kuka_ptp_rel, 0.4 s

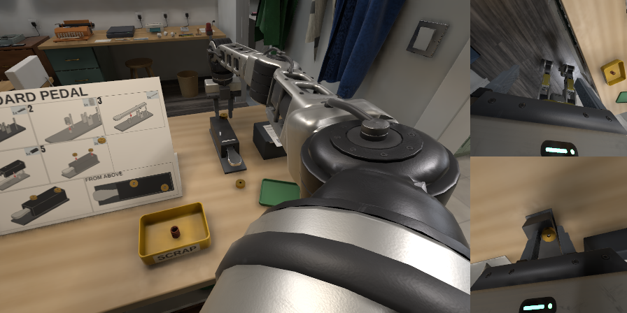R joints 79 59 -72 26 -100 89 -165, 444 -645 74, 0 0 -100, -75 -66 0, 35. L joints 132 43 -102 107 -56 98 -117, 367 168 315, 0 0 -100, 0 -100 0, 110. Torso joints 386. Base. Head -61 40. Camera 81 -74 449, 37 -67 -64, -87 -49 0

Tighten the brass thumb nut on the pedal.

R: PTP_REL {A1 0.05, A2 -0.07, A3 -0.05, A4 0.01, A5 -0.08, A6 0.01, A7 -0.41}
R: GRIP(15.8)
